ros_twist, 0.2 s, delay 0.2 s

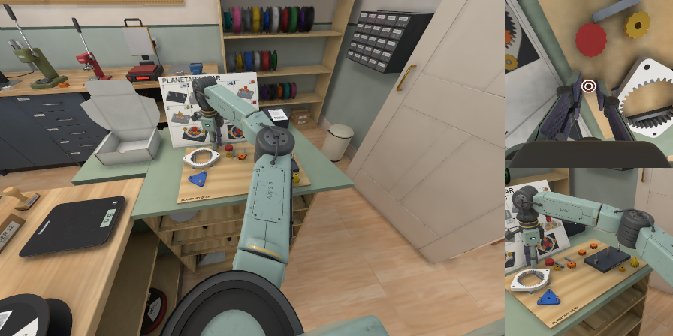R 878 -15 28, 0 1 -100, -90 44 0, 21. Camera 235 -20 491, 69 -18 -70, -25 -97 0

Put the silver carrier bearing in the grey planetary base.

twist: {linear: {x: -0.030, y: -0.036, z: 0.100}, angular: {x: 0.00, y: 0.00, z: 0.00}}
gripper: {position: 0.018}
